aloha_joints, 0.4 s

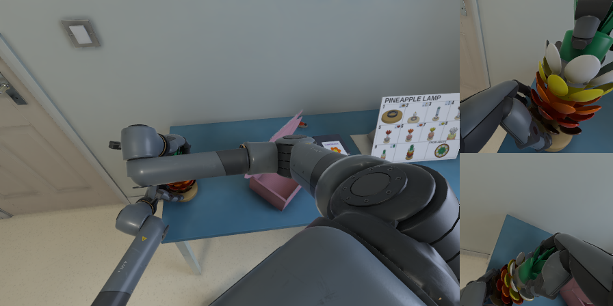R joints 40 35 -57 105 19 -111 112, 556 -136 186, -1 0 -100, 60 -80 0, 45, tips 16 16 123, 26 78 125, 6 77 125, -15 70 121. L joints 19 10 -51 73 8 -24 78, 557 -105 28, -1 -72 -70, -100 -4 6, 43, tips 18 -4 123, 27 -84 125, 6 -44 73, -13 -41 65. Torso joints 729. Base. Head -35 50. Camera 109 -43 720, 53 -37 -77, -57 -82 0
[0.331, 0.173, -0.885, 1.269, 0.147, -0.420, 1.363, 0.44, 0.018, -0.004, 0.123, 0.027, -0.084, 0.125, 0.006, -0.044, 0.073, -0.013, -0.041, 0.065, 0.706, 0.611, -1.001, 1.830, 0.335, -1.931, 1.956, 0.46, 0.016, 0.016, 0.123, 0.026, 0.078, 0.125, 0.006, 0.077, 0.125, -0.015, 0.070, 0.121, 0.729, 0.000, 0.000, 0.000, -0.612, 0.874]

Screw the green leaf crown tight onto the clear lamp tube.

[0.347, 0.162, -0.898, 1.222, 0.171, -0.432, 1.360, 0.44, 0.017, -0.006, 0.123, 0.027, -0.083, 0.125, 0.006, -0.044, 0.073, -0.013, -0.041, 0.065, 0.708, 0.671, -1.009, 1.879, 0.348, -1.843, 1.851, 0.60, 0.016, 0.008, 0.123, 0.027, 0.084, 0.125, 0.006, 0.084, 0.125, -0.016, 0.081, 0.121, 0.728, 0.000, 0.000, 0.000, -0.609, 0.874]
